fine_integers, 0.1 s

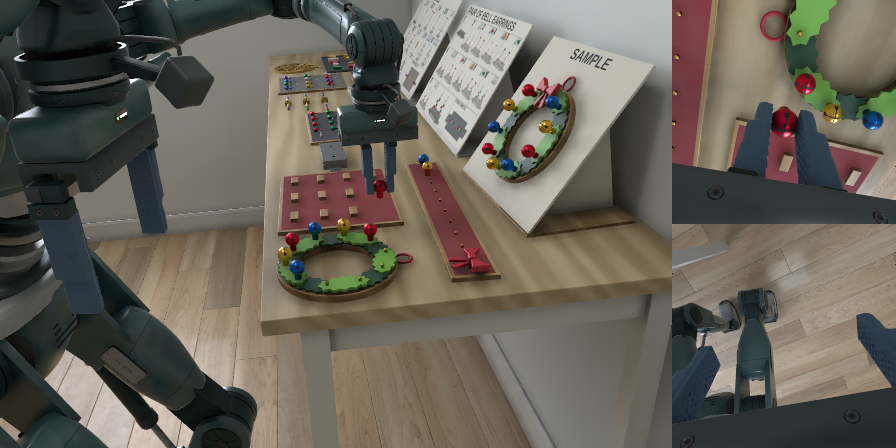R 281 -289 1045, 0 0 -100, 0 -100 0, 110. L 452 176 907, 0 1 -100, -98 -21 0, 20. Base. Camera 503 -670 1253, -13 89 -43, 99 11 -7
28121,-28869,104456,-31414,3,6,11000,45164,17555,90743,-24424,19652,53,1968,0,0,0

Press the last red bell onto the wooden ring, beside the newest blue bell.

28076,-28862,104414,-31410,5,1,11000,42894,12656,90740,-24493,19564,44,1068,-23,-2,2
